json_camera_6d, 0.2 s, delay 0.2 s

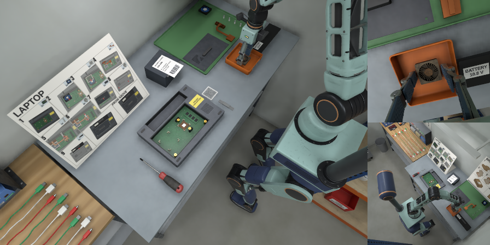R 284 -312 1113, 0 45 89, 61 -71 36, 62. Base. Camera 884, 0 -45 -89
{"arm": {"position": [0.284, -0.312, 1.113], "rotation": [-0.794, -0.541, 0.276, 0.607, -0.709, 0.359], "gripper": 0.062}, "base": [0.000, 0.000, 0.000]}

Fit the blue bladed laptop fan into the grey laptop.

{"arm": {"position": [0.279, -0.345, 1.077], "rotation": [-0.741, -0.605, 0.292, 0.672, -0.656, 0.345], "gripper": 0.065}, "base": [0.000, 0.000, 0.000]}
